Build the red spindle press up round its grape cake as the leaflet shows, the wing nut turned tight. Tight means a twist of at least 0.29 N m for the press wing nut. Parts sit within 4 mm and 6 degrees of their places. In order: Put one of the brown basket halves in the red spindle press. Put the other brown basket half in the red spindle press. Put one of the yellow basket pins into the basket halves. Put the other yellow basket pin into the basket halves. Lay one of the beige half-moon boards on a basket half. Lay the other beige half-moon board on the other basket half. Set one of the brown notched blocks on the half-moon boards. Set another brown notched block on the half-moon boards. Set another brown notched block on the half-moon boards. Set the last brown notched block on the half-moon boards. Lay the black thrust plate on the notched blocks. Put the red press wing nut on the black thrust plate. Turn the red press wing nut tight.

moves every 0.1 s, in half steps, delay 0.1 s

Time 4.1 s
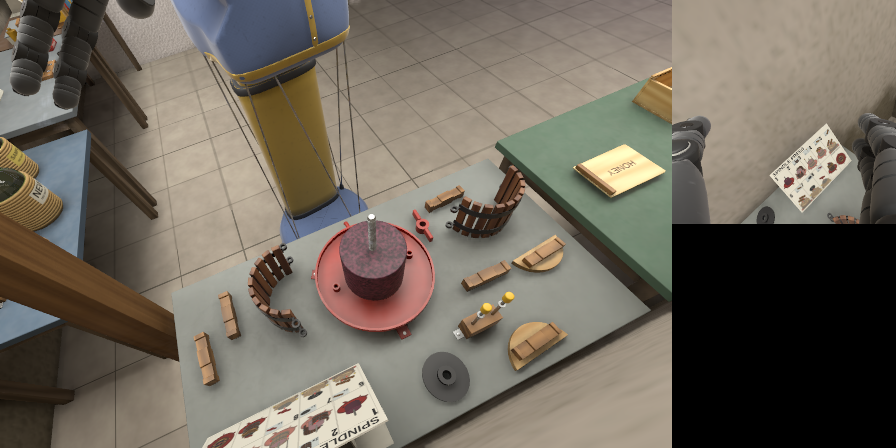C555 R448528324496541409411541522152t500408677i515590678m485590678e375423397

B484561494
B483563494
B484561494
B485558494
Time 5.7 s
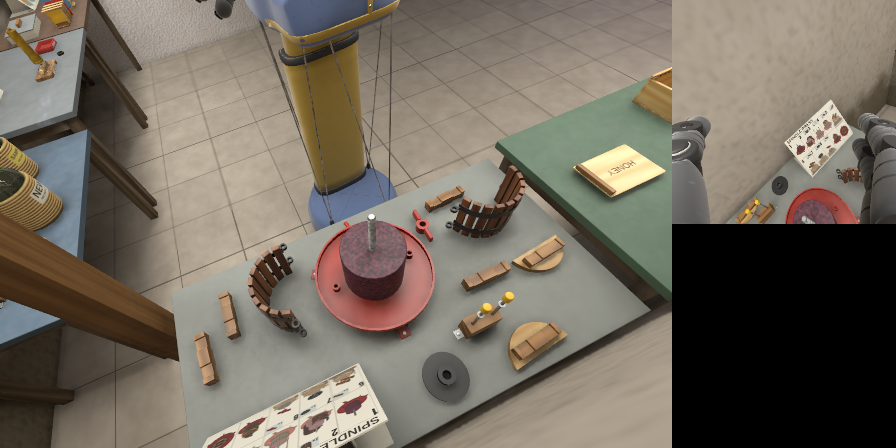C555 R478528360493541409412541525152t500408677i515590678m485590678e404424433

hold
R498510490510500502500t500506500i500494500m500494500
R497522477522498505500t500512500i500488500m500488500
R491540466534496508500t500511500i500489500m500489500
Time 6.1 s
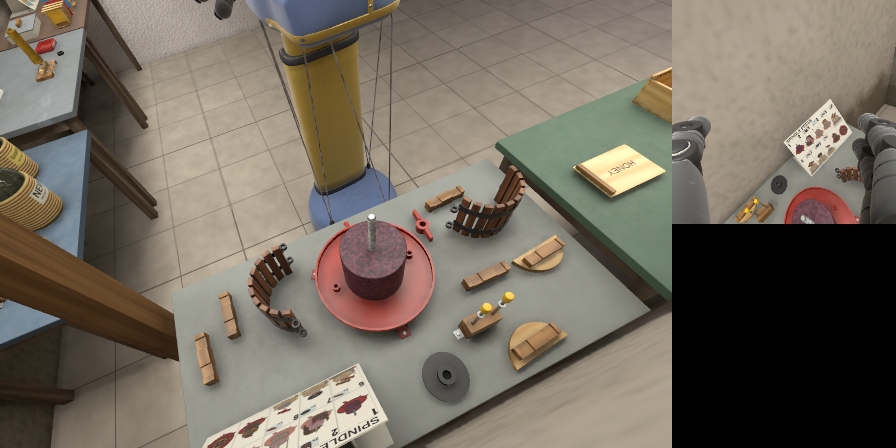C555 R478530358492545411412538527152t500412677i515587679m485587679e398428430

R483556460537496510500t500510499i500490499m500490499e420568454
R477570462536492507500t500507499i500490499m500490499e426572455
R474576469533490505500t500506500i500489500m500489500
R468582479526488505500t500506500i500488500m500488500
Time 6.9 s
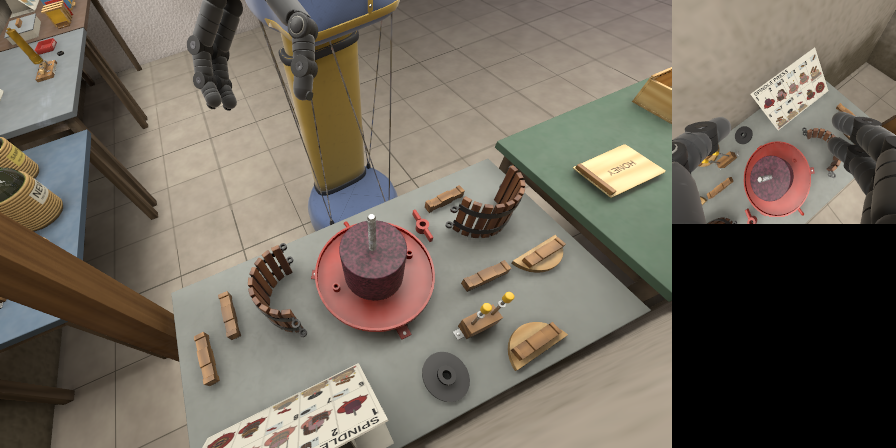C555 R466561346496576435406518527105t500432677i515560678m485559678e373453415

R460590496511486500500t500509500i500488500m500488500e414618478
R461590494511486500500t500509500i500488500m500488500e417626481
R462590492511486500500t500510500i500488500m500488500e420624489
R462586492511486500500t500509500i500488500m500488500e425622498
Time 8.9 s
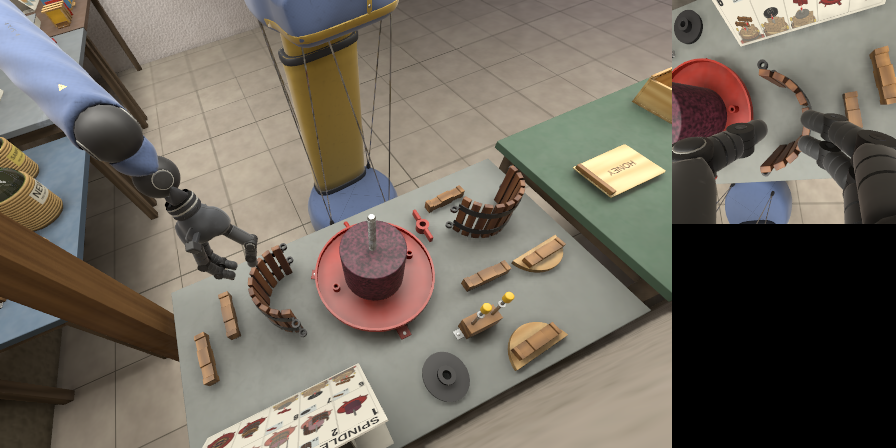C555 R425661335528594480405524481034t500471677i515527678m485527678e329532419

R482562496505492493500
R491550500502496496500e515516480
R497538503501498498500e511518485
R498520504e506514492
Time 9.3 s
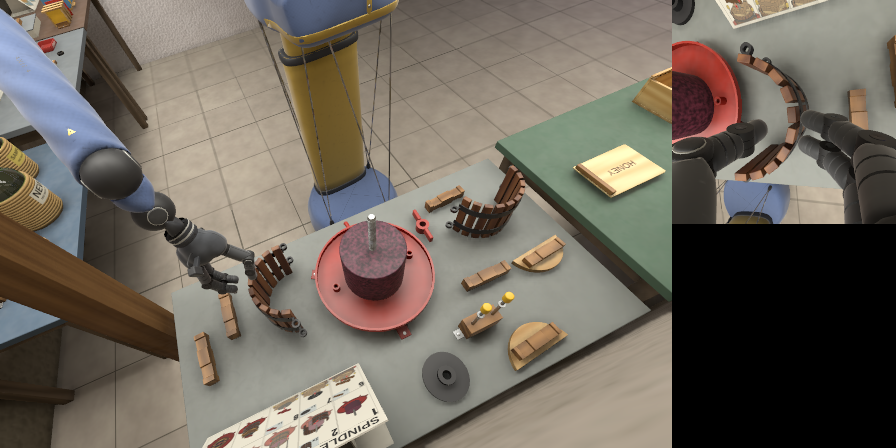C555 R421676334533593486407530477034t500471677i515527678m485527678e332534415

hold
R501496503
hold
hold
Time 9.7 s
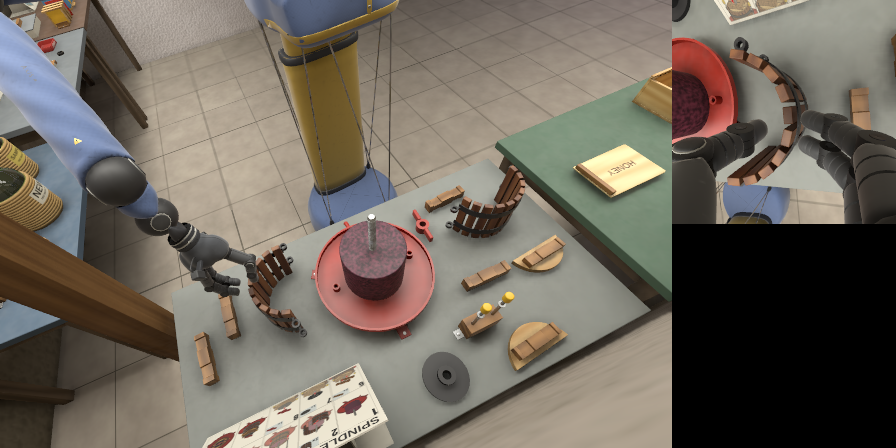C555 R420679334534593487408530477034t500471677i515527678m485527678e332536414

hold
R502496505
R502494505
hold
hold
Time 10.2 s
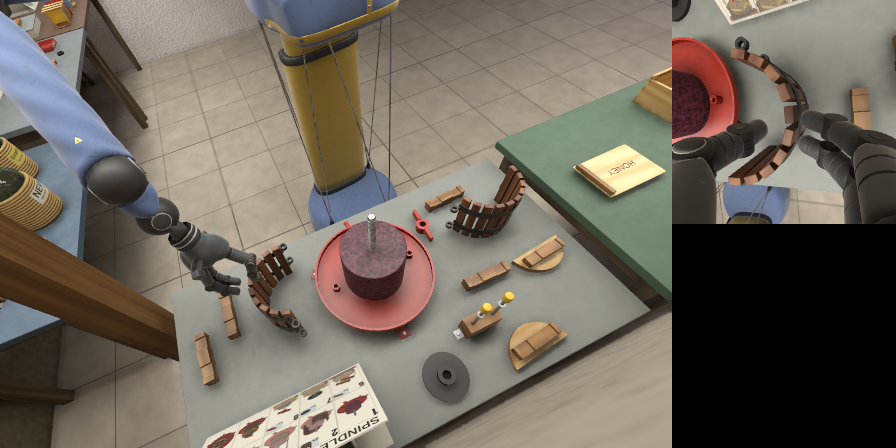C555 R421679334534593486408530477034t500471677i515527678m485527678e332536414

hold
R503518503
R504538506
R504550506
R503548503
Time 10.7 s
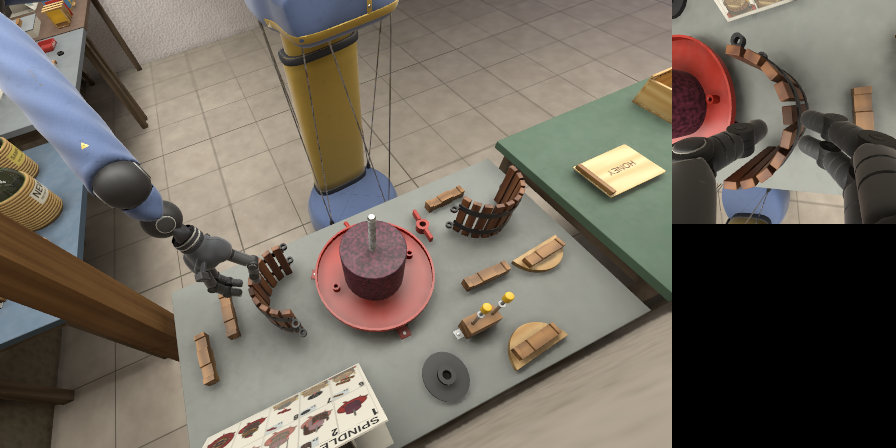C555 R421685334534593487408530477034t500471677i515527678m485527678e336537411

R501540503
R498528504
R500512504
R500502504
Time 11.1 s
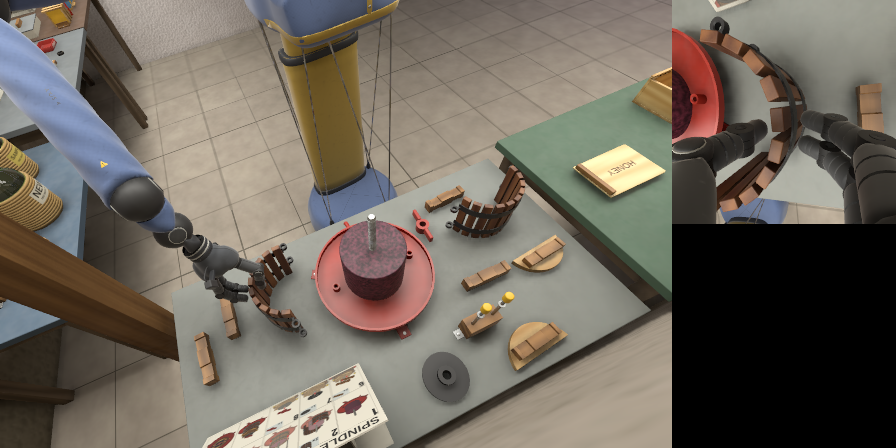C555 R421693334534593487408530477034t500471677i515527678m485527678e338539407

Re480538520
hold
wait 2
Rt500505500i500495500m500495500
hold
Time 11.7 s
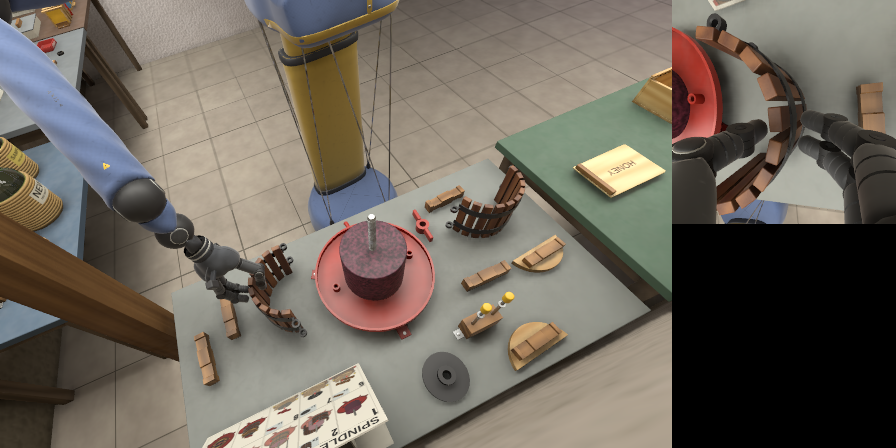C555 R421694334534593487408530477034t500471677i515527678m485527678e338539407

Rt500505500i500495500m500495500
Rt500505500i500495500m500495500
Rt500505500i500495500m500495500
Rt500505500i500495500m500495500
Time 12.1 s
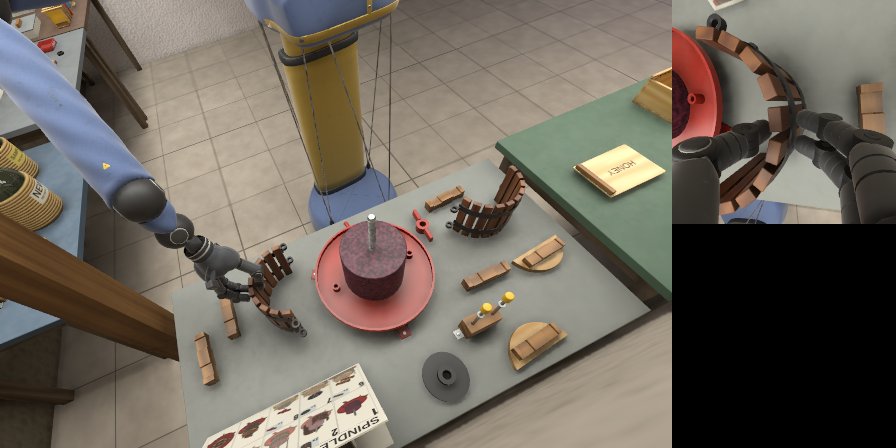C555 R421694334534593487408530477021t500477677i515521678m485521678e338539407

Rt500505500i500495500m500495500
Rt500505500i500495500m500499500
Rt500505500i500495500
Rt500504499i500497499m500496499
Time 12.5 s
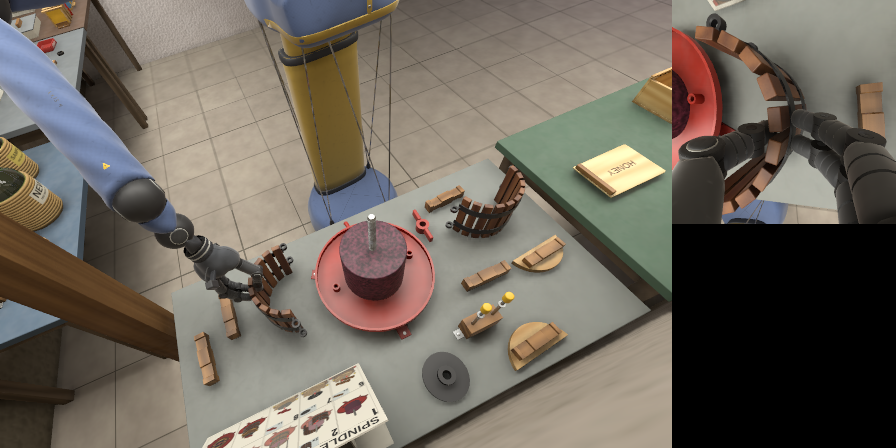C555 R421693334534593486408530477012t500483677i515516679m485519679e338539407

Rt500511495i500491496m500489496
Rt500518491i500485493m500483493
R501494503t500520490i500484493m500482493
R501488503t500520490i500484493m500482493
R501480503
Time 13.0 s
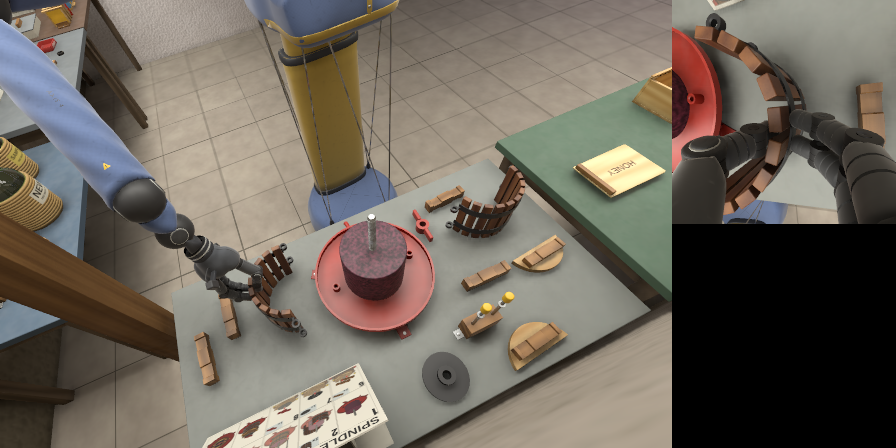C555 R421694334534593487407530477009t500484676i515515678m485517678e339539407

R501470503
R501464503
R500456504
R501460503
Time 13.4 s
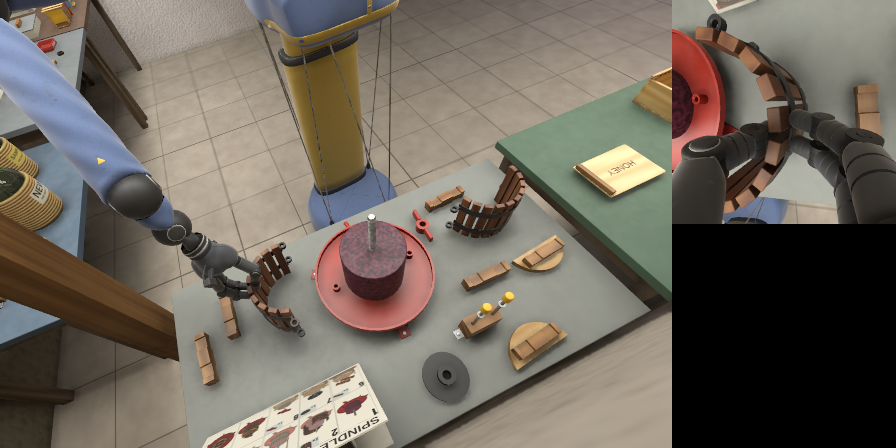C555 R421690334533593486407530477009t500484676i515515678m485517678e336538410

R501476503
hold
hold
hold
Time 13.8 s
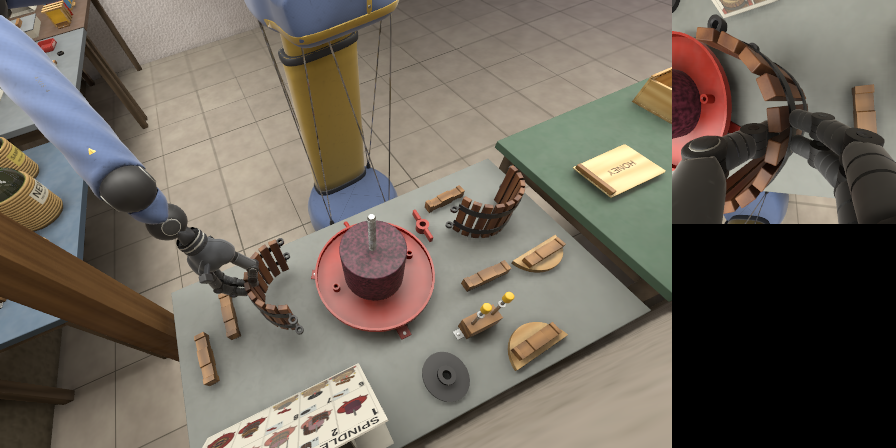C555 R421686335533593486407529477009t500484676i515515678m485517678e335538412

R508466512499504497500e483508519
R517444525500512496500e468520538
R533440549502524496500
R548450571502534496500
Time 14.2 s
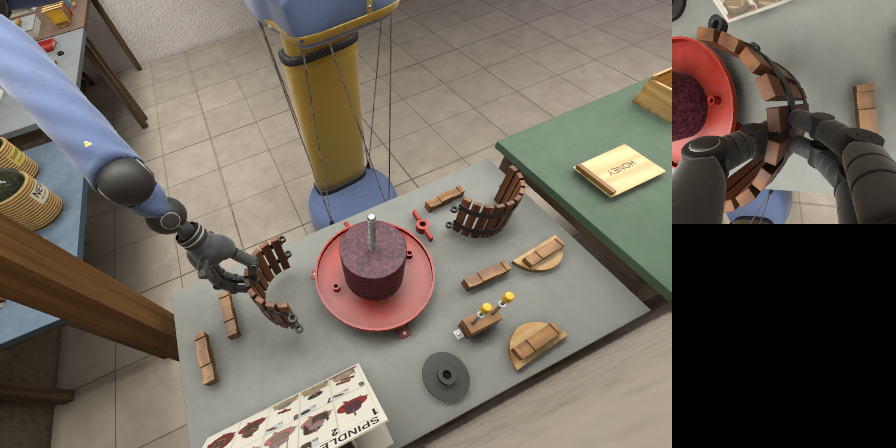C555 R424679337533593484406530482009t500484676i515515678m485517678e329540418

R559454580501538498500
R561458581501538498500
R563464580502540496500
R566470579502542496500
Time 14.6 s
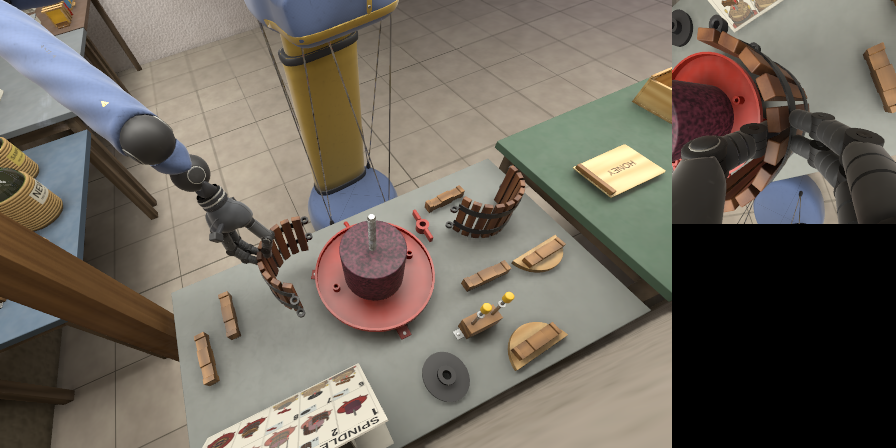C555 R435671353528593475405531509009t500484676i515514677m485517678e327541421

R571476577502542496500
R575480572500542496500
R577488569501544498500e561510431
R576490566501544498500
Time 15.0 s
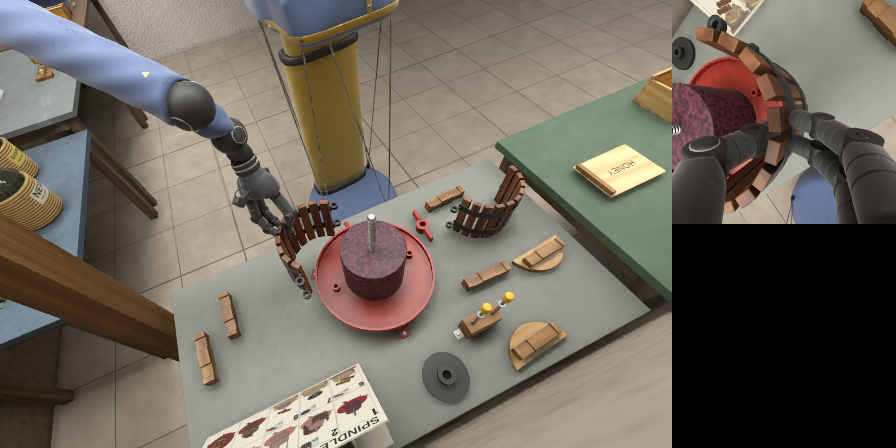C555 R450667368520592468413532538009t500484676i515514677m485517678e337540409

R574492561501542498500
R567492551499538497500
R560492543498534499500e619484412
R557490540500532500500
